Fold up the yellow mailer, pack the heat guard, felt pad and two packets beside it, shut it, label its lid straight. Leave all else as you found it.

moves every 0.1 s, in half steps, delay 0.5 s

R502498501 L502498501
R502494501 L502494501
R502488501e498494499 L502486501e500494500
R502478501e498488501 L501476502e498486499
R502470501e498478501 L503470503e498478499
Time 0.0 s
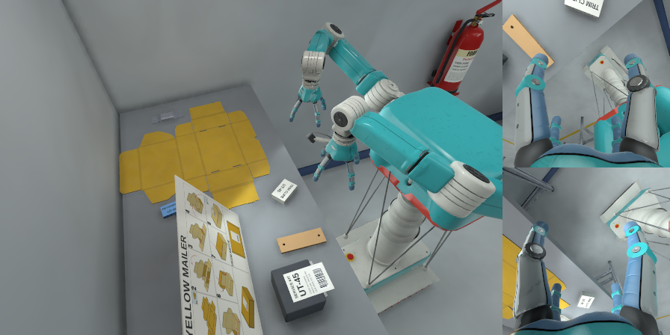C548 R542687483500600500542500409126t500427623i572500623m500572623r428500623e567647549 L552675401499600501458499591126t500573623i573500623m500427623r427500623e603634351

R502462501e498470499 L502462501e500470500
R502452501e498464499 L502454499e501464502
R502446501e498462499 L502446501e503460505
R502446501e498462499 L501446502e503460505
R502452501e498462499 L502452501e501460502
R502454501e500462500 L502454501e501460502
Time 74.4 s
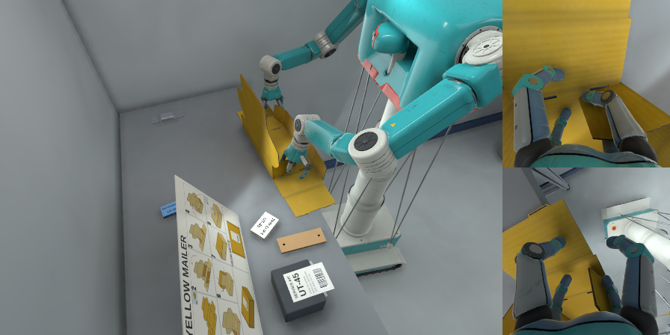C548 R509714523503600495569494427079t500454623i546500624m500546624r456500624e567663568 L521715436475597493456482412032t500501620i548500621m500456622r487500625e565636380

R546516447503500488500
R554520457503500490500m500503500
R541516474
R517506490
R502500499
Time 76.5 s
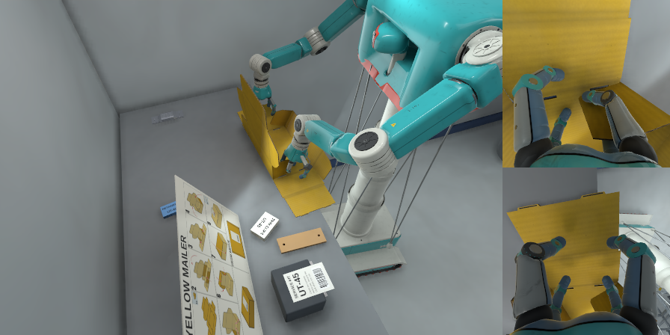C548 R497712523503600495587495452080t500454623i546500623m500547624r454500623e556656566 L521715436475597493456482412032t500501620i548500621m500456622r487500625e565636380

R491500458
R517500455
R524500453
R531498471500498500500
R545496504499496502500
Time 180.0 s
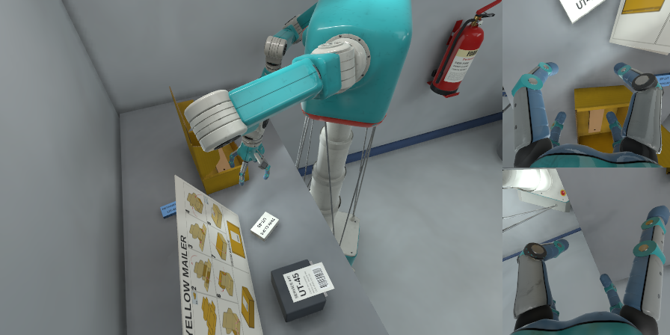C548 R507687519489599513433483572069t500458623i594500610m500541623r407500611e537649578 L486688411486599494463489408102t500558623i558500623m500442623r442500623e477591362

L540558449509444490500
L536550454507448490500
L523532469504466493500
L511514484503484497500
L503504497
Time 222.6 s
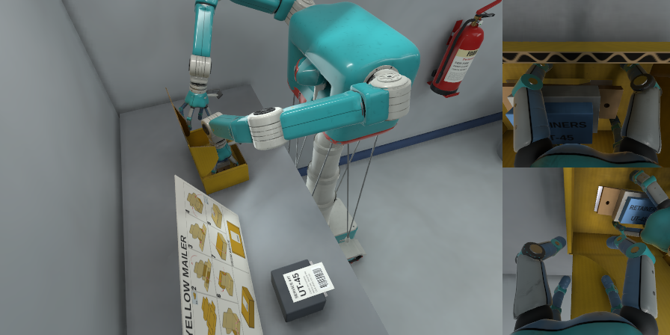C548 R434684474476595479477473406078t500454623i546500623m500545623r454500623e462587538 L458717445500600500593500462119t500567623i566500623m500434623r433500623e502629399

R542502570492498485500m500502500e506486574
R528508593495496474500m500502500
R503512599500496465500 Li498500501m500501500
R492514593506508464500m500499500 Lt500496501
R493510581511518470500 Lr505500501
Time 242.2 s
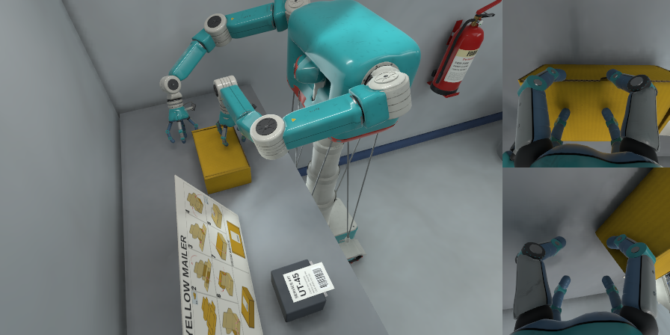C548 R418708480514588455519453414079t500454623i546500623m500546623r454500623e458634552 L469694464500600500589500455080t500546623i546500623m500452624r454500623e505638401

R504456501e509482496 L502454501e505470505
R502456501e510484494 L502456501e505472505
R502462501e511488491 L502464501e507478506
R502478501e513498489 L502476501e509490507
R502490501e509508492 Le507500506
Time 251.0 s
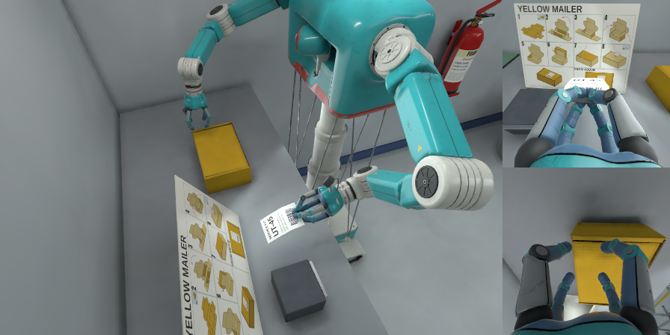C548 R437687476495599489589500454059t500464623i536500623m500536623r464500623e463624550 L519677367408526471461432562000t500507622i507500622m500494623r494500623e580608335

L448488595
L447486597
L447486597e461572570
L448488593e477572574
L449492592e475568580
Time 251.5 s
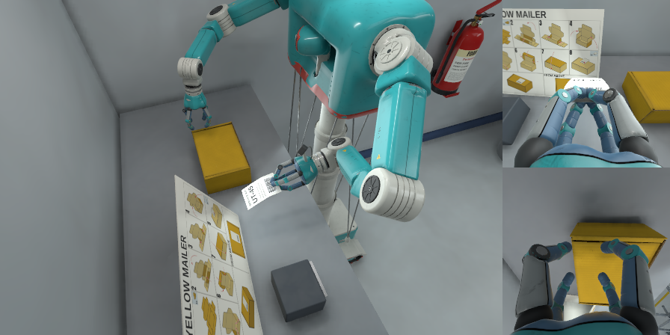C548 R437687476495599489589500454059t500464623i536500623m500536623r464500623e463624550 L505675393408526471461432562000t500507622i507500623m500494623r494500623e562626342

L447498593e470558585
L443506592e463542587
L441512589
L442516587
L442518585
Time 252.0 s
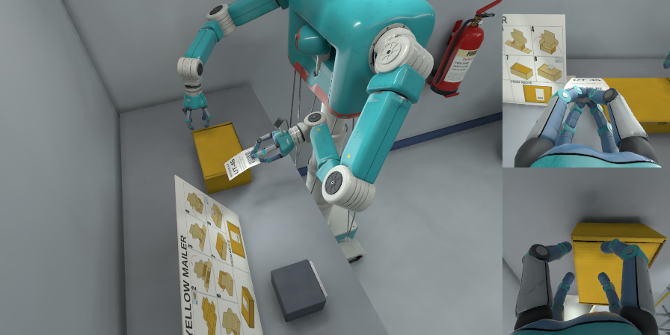C548 R437687476495599489589500454059t500464623i536500623m500536623r464500623e463624550 L490672418408527471461432562000t500507622i507500623m500494623r494500623e548645361

L445518582
L452518574
L469510549
L485502523t500489493i483501489m500522484
L496498505
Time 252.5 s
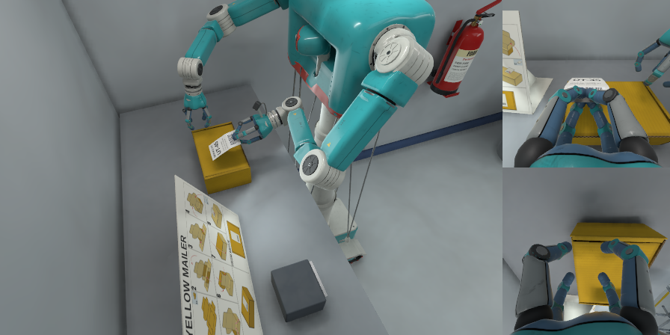C548 R437687476495599489589500454059t500464623i536500623m500536623r464500623e463624550 L474675442408527470460432562000t500507622i507500623m500494623r494500623e538655385

hold
Li483501489
L502498501i484501489
L501500502i484501489
L498504506499500502500i484501490
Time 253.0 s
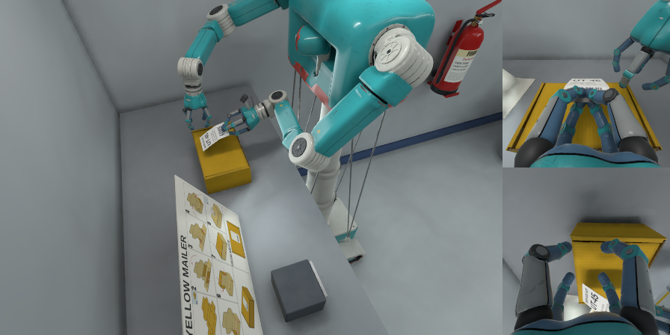C548 R437687476495599489589500454059t500464623i536500623m500536623r464500623e463624550 L465679456408527471460432562000t500507622i507500623m500494623r494500623e532656402

L497510512
L494512513499498502500
L494512513
L497514512500498500500i484501490
L499516510i484501490
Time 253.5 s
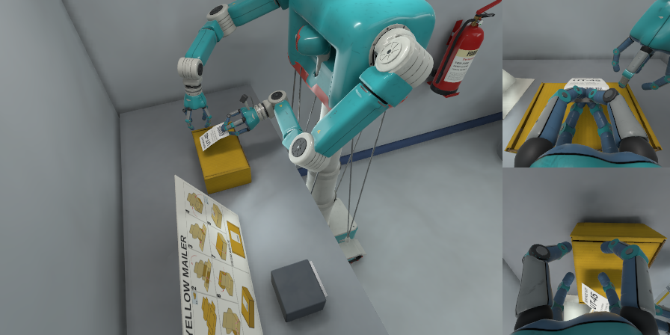C548 R437687476495599489589500454059t500464623i536500623m500536623r464500623e463624550 L464679456408527471461432562000t500507622i507500622m500494623r494500623e532656402

L504516509i484501490
L507516504501500498500i484501490
L510516503502500494500i484501490
L512516503505500489500i484501490
L510516503507500483500i484501490
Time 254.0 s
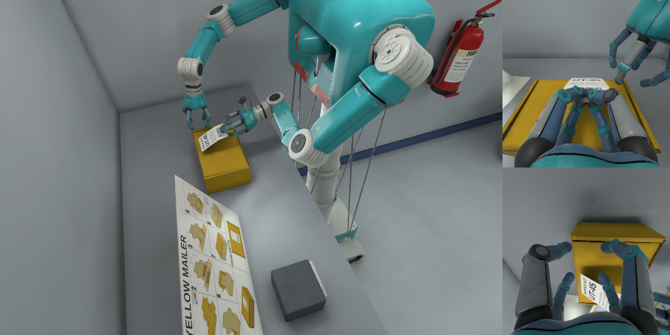C548 R437687476495599489589500454059t500464623i536500623m500536623r464500623e463624550 L463683459408526469460432561000t500507622i507500622m500494623r494500623e532657407

R503498497 L508516502507500477500i484502490
R508500477501500502500 L507516504507500475500i484502490m500523483
R513502454505500504500 L506514502509500476500i484502490
R516502444505500504500 L504508501507500483500i484502490
R516502442505502505500 Li484502490
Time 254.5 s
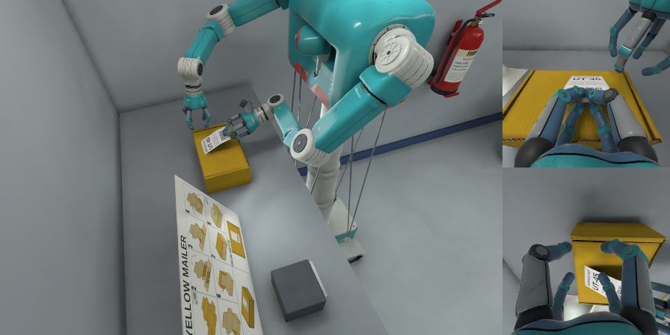C548 R437687476495599489589500454059t500464623i536500623m500536623r464500623e463624550 L465689460410532470456433560000t500507622i507500622m500494623r494500623e534658408

R518502445505502505500 L502498501i484502490
R517506447505500504500 Li484502490
R516516457505500504500 Li484502490
R517528469 Li484502490
R513530485501500502500 Li484502490
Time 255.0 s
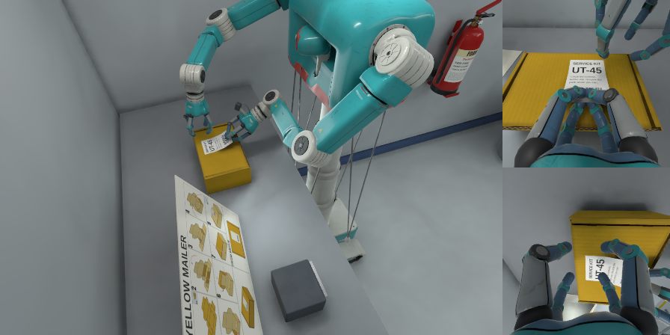C548 R439688467492599492589503454059t500464623i536500623m500536623r464500623e463625542 L466693461418550473444438556000t500507622i507500622m500494623r494500623e534658408

R509528496 Li484502490
R505516504 Li484502490
Li484502490
Li484502490
Li484502491
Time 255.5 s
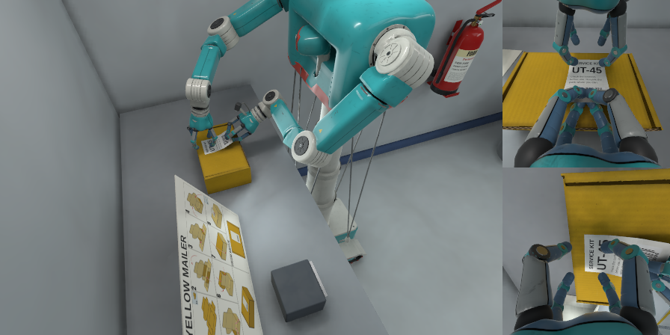C548 R443693455489599496588508454059t500464623i536500623m500536623r464500623e465626527 L466693461418550473444438556000t500507622i507500622m500494623r494500623e534658408

Li484502491
R502502501 Li484502491
R502508501 Li484502490
R502514501 Li484502490
R502518501 Li484502490
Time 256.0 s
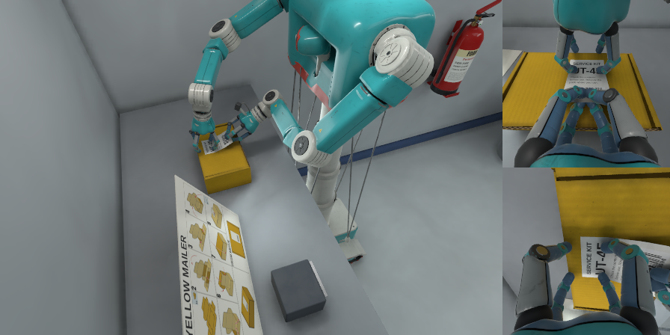C548 R444696455488599496588509454059t500464623i536500623m500536623r464500623e467628526 L466693461418550473444439556000t500507622i507500622m500494623r494500623e534658408

Ri500500502m500500501 Li484502490
Li484502490
Li484502490
Li484502490
R500518500i501500503 Li484502490
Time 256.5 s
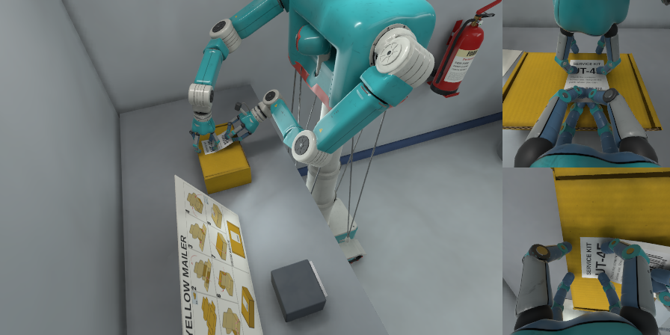C548 R444696455489599496588508454059t500464623i536500622m500536622r464500623e467628526 L466693461418550472444438556000t500507622i507500623m500494623r494500623e534658408

R500522500 Li484502490
R502524501 Li484502490
R502526501m500501502 Lt500490494i484503490
Ri501500503 Li484503490
Li484503490
Li484503490m500524482
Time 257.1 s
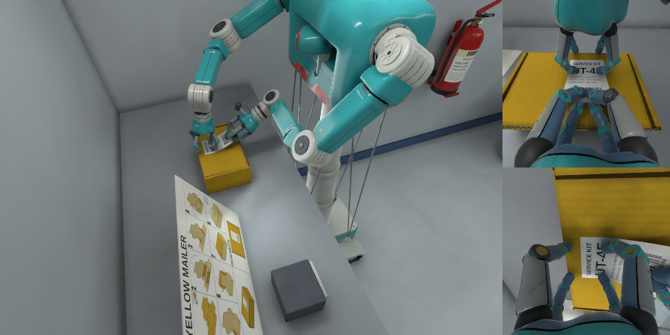C548 R444696455490599497589508454059t500464623i536500622m500536623r464500623e467628525 L466693461418550472444438556000t500507622i507500623m500494623r494500623e534658408

R502528501 Li484503490
Ri501500504 Li484503490
Lt500492496i488502493m500518488r514500491
Lt500497499i496501498m500507497r505500498
Lt500501500i501500500m500499500r499500500
Rm500502501 Lt500502500i502500500m500498500r498500500
Ri502500503 Lt500503499i503500499m500497499r497500499
L499498498t500504499i504500499m500496499r497500499
Lt500512500i512500500m500485499r487500499
L501494498t500513501i514500501m500480499r484500500
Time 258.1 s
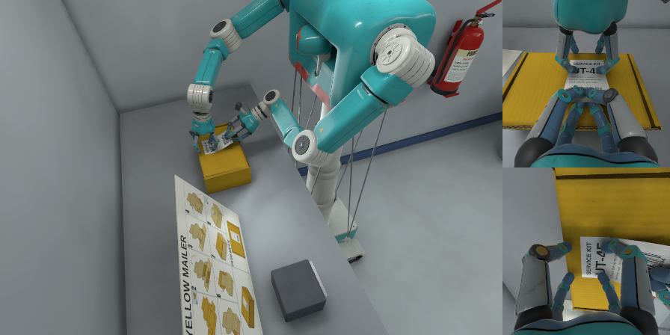C548 R444696455490599497589508455059t500464623i536500623m500536623r464500623e467628525 L466693461418550473444438556000t500507623i508500623m500494624r493500623e534658408

L503492497498498499500m500479499r488500501
Rm500503501 L505490495i506500500m500482498r494500500
L509488496m500486499r499500500
Rm500504501 L519490499
Ri502500502m500504500 L530494504
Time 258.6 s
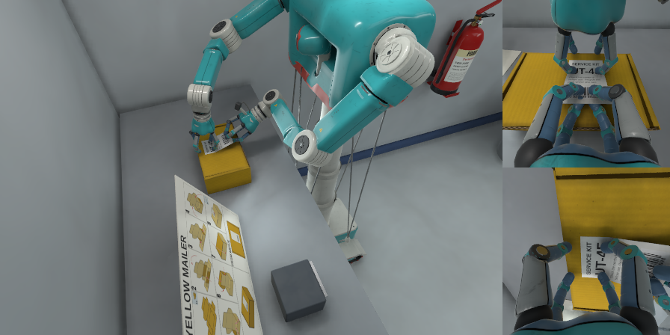C548 R444696455490599498589508454058t500464623i536500623m500536623r464500623e467628525 L466693461417550473445438556016t500517622i516500623m500487623r484500622e534658408

Ri503500502 L535494508m500495500
L531494509m500503501
R496528507i505500503 L523496508m500508501
R496530507 L521496508m500509501
Ri506500503 L513498504
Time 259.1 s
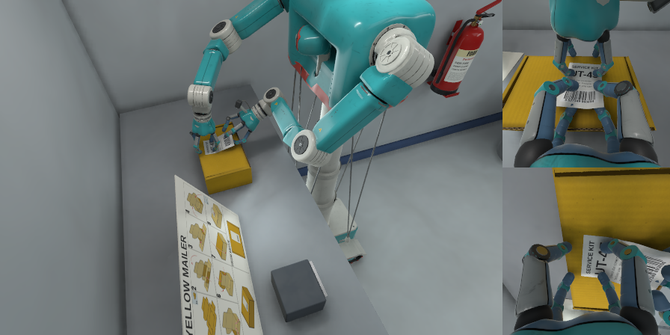C548 R445696454490600497589507454059t500464623i535500623m500536623r464500623e467628524 L467691461417549472445438556040t500523623i524500623m500470622r476500623e534658408

hold
Ri507500504m500502502
hold
Ri508500504
hold
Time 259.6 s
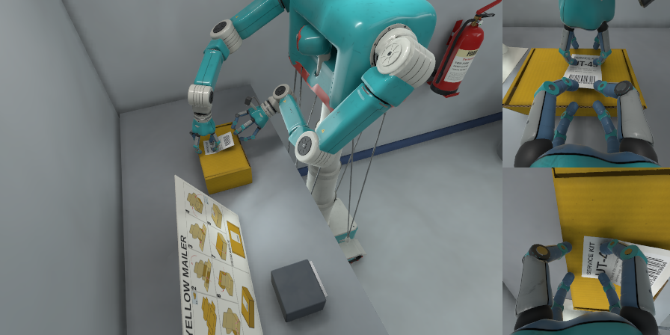C548 R444696454490599497588508454060t500464623i534500622m500537623r464500623e467628525 L475690464418550472444439556036t500523623i524500623m500474623r476500623e536660408

Ri509500504 L494500500
L492500500
Ri510500504
hold
Ri511500504
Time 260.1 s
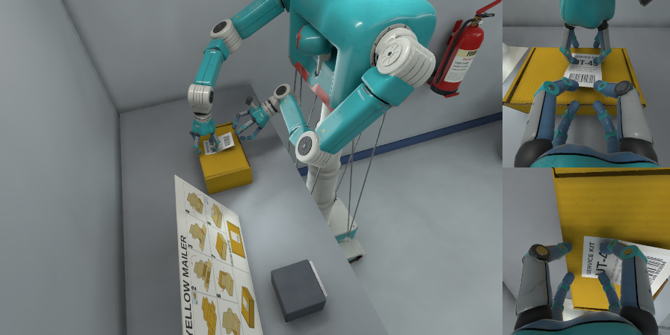C548 R444696454490599497589507454059t500464623i534500622m500537623r464500623e467629525 L475690464418549472444439556034t500523623i524500623m500476623r476500623e537660409

hold
R496530507i512500504
R496528505499498504500
R496526505501494504500i513500504
R496524505501494504500m500502501
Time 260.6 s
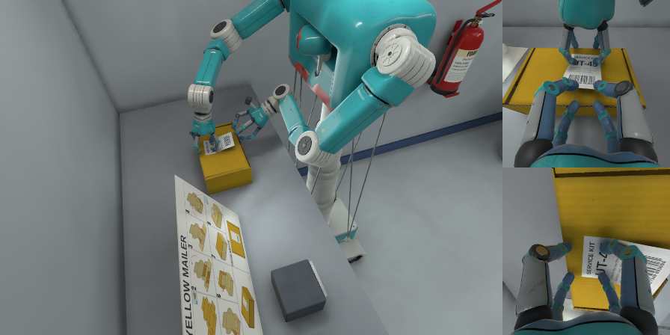C548 R444696454490599497589507454059t500464623i534500623m500537623r464500623e467629525 L475690464418549472444439556034t500523623i524500623m500476623r476500623e536660409

R496524507501494504500i513500503
R496524507499492504500i513500503
R496524507499492504500i513500503
R496524507499494504500i513500503m500504501
R495524509499494504500
R495524509m500505501
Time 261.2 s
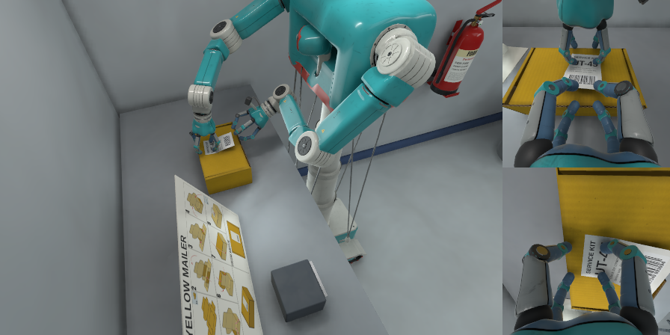C548 R445696454490599497590508457058t500464623i535500623m500536623r464500623e467628524 L475690464418550472444439556034t500523623i524500623m500476623r476500623e536660409

hold
hold
Rm500506501 L487506488501508498500t500495500i496500500m500505500r504500500
Ri513500502 L476512474501514498500
Rm500506500 L469512470500514500500t500495500i496500500m500505500r504500500
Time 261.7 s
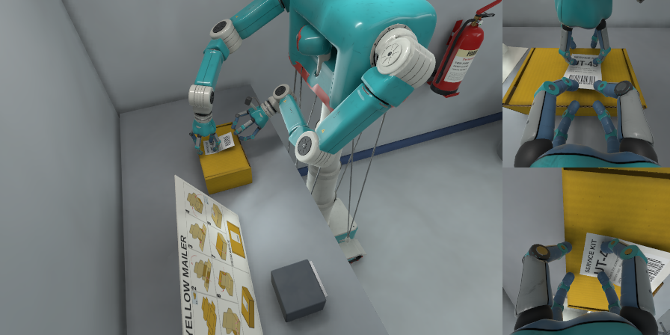C548 R445696454489599497592509463058t500464623i536500623m500535623r464500623e467628524 L475690464418550472444439556034t500523623i524500623m500476623r476500623e536660409

L467508478502510501500t500495500i495500500m500505500r504500500
L471506484t500495500i496500500m500505500r504500500
Rm500506501 L481504493501502498500t500495500i496500500m500505500r504500500
L490500499t500495500i495500500m500506500r505500500
Lt500495500i495500500m500506500r505500500
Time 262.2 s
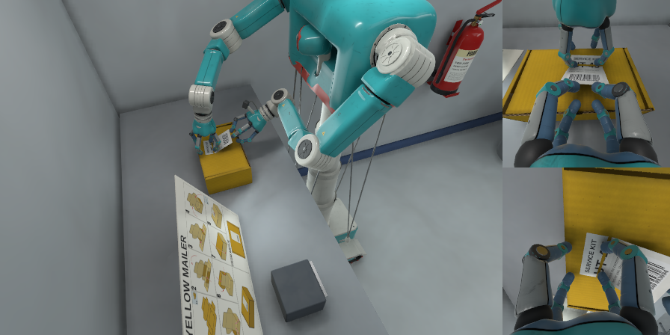C548 R445696454489599497592509463058t500464623i536500623m500535623r464500623e467628524 L472692460416550477447439559026t500519623i521500623m500480623r479500623e536659404

L498500501t500495500i495500500m500506500r505500500
Lt500495500i495500500m500506500r505500500
Lt500495500i495500500m500506500r505500500
Lt500500499i495500500m500505499r505500500
Li494500500m500501499r506500500
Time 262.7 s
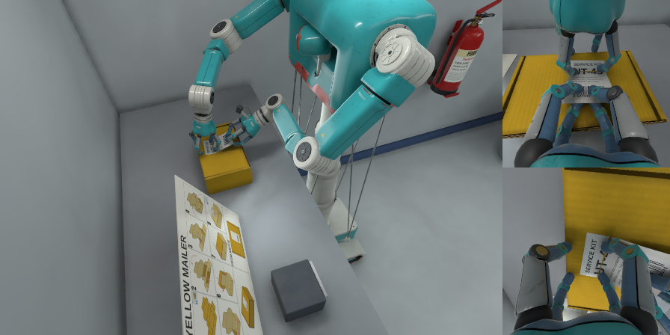C548 R445696453489599497592509463059t500464623i537500623m500536623r464500623e467628524 L467693458416550481449439561011t500512623i515500623m500487624r485500623e534657400

Ri512500503 Lt500500499i494500499r506500499
Lt500496498i495500497m500507496r505500497
Lt500490496i488500492m500516492r512500492
Lt500486493i481500487m500522487r519500487
Lt500486492i480500486m500522486r520500486
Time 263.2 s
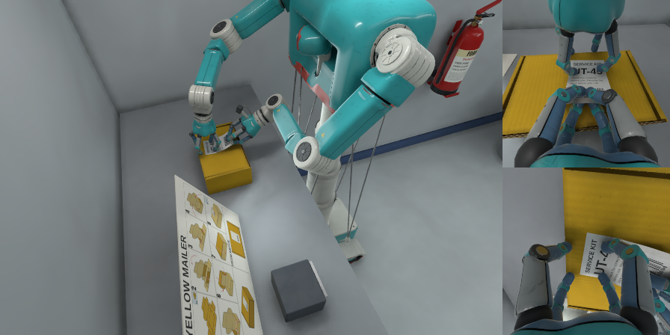C548 R445696453489599497592509463059t500464623i537500623m500536623r464500623e467628524 L467693458416550481449439561003t500508624i509500624m500492625r491500624e534658400

Rm500506502
hold
L500498500i481500487r518500487
Ri512500503
L501498502
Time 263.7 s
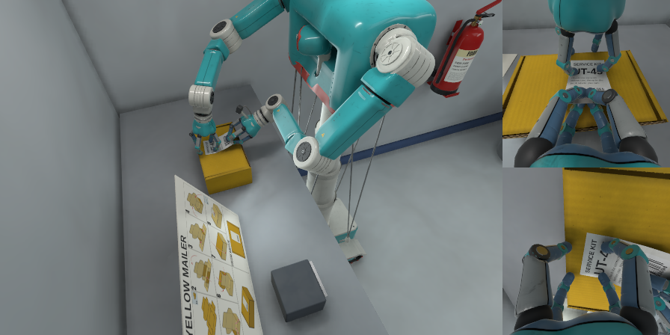C548 R445696454489599497592509463059t500464623i537500623m500537623r464500623e467628524 L467693458416550481449439561000t500506623i507500623m500494624r493500623e534658400

hold
hold
L501498504500498500500
L500498506500494500500
L500498508500492500500
L499498510500492500500
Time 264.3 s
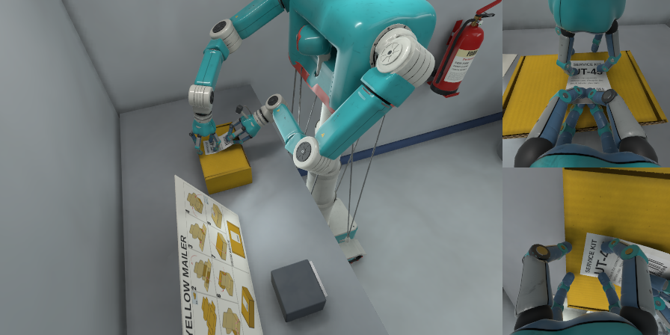C548 R445696454490599497593509463059t500464623i537500623m500536623r464500623e467628524 L467693458416550481449439561000t500506623i507500623m500494624r494500623e534657400

L499498510500492500500
Rm500505501 L499498510500494500500t500487491r517500488
Ri513500503
hold
hold
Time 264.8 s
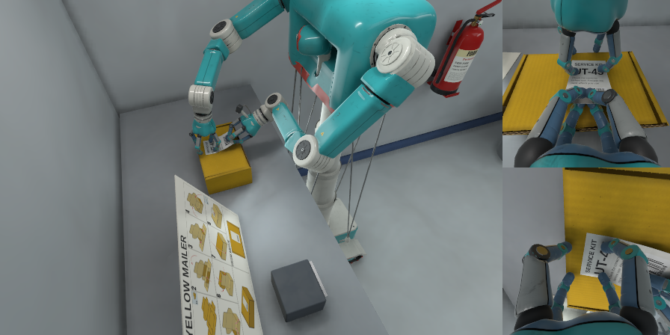C548 R445696454490599497593509463059t500464623i536500623m500537623r464500623e467628524 L467693458417550476447439558000t500506623i507500623m500494624r494500623e534658402

L500498508500498500500
Rm500504501 L499498510500494500500
L499498512502494499500
Ri514500503m500503501 L499498512502494499500
hold
L498496508
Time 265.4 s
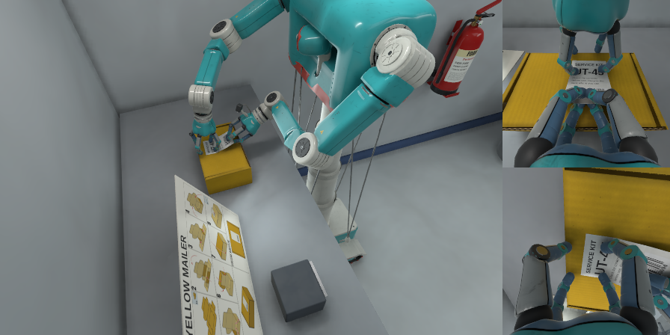C548 R445696454490599497593509463060t500464623i536500623m500537623r464500623e467628524 L467693459418550473445439557000t500506622i507500623m500494624r494500622e534658405

Rm500501501
hold
Lt500490494i486500491m500516490r513500492
Ri515500502m500500501 L499498504t500497498i495500497m500506497r505500498
L499498502t500501500i501500500m500499500r499500500
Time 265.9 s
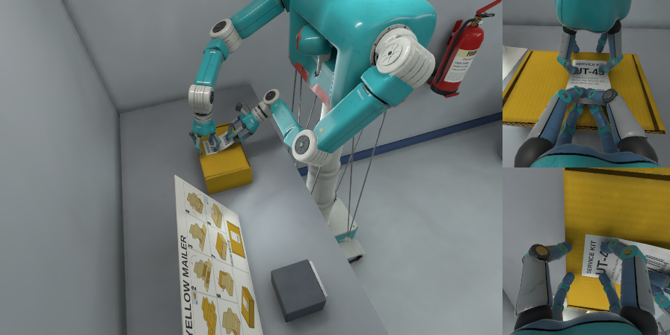C548 R445696454490599497593509464061t500464623i536500623m500538623r464500623e467628524 L467693459419550469441439553000t500506622i507500623m500494623r494500622e534658408

L498498499t500502500i502500500m500498500r498500500
Rm500499501 Lt500503500i503500500m500497500r497500500
Lt500504500i504500500m500496500r496500500
Ri515500502 Lt500505500i505500500m500495499r493500500
Rm500498501 Lr492500500
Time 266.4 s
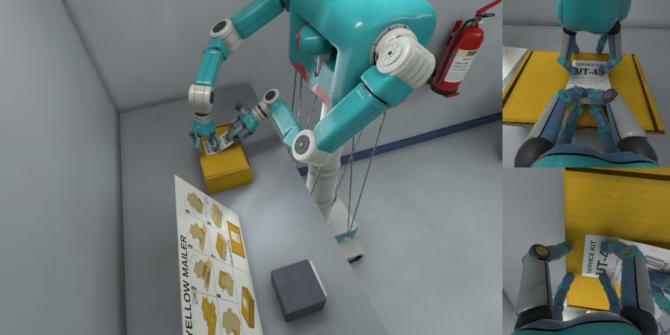C548 R445696454490599497593509464061t500464623i536500623m500538623r464500623e467628524 L467693459419550469442439553000t500506623i507500623m500493624r493500623e534658408

Li502500500r492500501
L503498505r492500502
Rm500498501 L507496504r492500502
Rm500497501 L515494506r493500502
L522490510
